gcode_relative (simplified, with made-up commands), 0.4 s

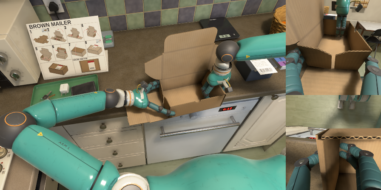R 443 -153 967, 0 -5 -100, -13 99 -5, 26, tips 0 -21 146, 12 24 147, -12 22 147. L 445 57 992, 13 -93 -34, -99 -14 0, 126, tips 0 82 141, 12 -81 143, -12 -79 143. Base. Camera -15 184 1617, 62 -5 -79, -14 -99 -5

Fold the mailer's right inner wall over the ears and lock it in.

T1 G91 G1 X-0.3 Y0.5 Z2.0 A5.7 B1.2 C0.0 S0.0
T1 M100 (thumb) 0.0 15.1 -6.9
T1 M100 (index) 0.0 -13.8 -4.1
T1 M100 (middle) 0.0 -11.5 -4.9
T2 G91 G1 X0.0 Y0.0 Z0.0 A0.0 B0.0 C0.0 S125.5
T2 M100 (thumb) 0.0 1.9 -1.6
T2 M100 (index) 0.0 -1.2 -1.1
T2 M100 (middle) 0.0 -4.0 -2.0
